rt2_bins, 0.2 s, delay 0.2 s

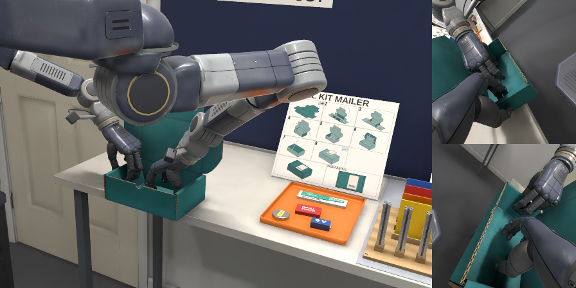R 427 -42 817, 4 0 -100, 11 99 1, 50, tips 15 21 123, 24 88 125, 6 83 125, -10 40 64, -21 39 58. L 432 96 842, 1 1 -100, 1 100 1, 16, tips 16 -36 123, 24 -67 125, 6 -67 124, -10 -41 60, -21 -40 55. Base. Camera -469 -616 1344, 85 41 -33, 45 -89 5

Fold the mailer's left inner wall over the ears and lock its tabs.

0 128 128 128 128 128 128 102 128 128 128 128 128 128 128 128 128 128 128 128 128 128 128 128 126 129 129 128 128 205 128 133 129 128 124 128 128 125 128 128 128 128 128 128 128 128 128 128
